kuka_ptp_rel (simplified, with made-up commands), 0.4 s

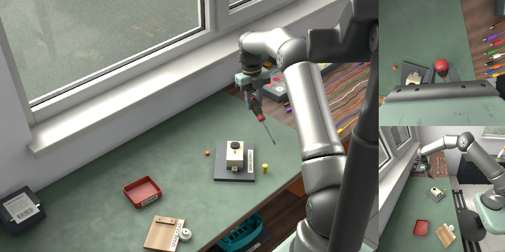R joints 36 53 9 63 -10 73 -7, 573 -337 107, -16 5 -99, -32 -95 1, 30. Torso joints 405. Base. Camera -283 645 1026, 62 -49 -61, -66 -75 -6

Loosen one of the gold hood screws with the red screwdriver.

PTP_REL {A1 -3.20, A2 -7.36, A3 -2.65, A4 8.76, A5 3.59, A6 -14.14, A7 16.98}
GRIP(26.2)
